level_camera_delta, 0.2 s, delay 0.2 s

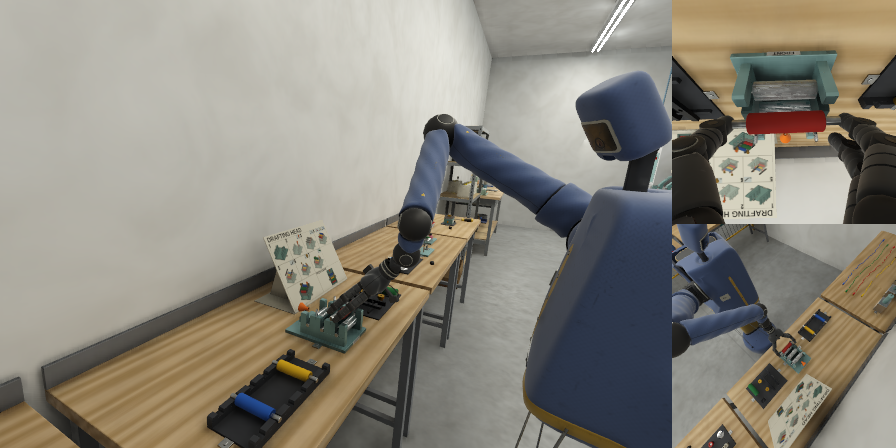R 65 482 1001, -57 77 30, -53 -7 -84, 131, tips 0 -77 177, 15 79 177, -15 74 179. Base. Camera 1455, 1 21 98, 100 -5 0

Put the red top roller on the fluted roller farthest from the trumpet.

R501508500500501500485t500515502i500476503m500500500 B500500500
